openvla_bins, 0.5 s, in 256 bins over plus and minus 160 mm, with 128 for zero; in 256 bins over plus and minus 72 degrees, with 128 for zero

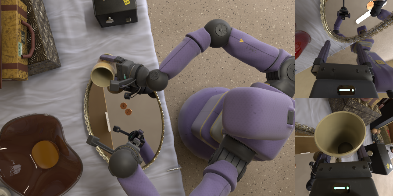R -130 -95 853, -89 -25 39, -2 -83 -56, 59. L -53 158 795, 1 5 100, 56 -83 4, 68. Camera 968, -1 -5 -100

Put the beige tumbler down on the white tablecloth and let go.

108 79 128 96 124 142 200 128 128 128 128 128 128 255
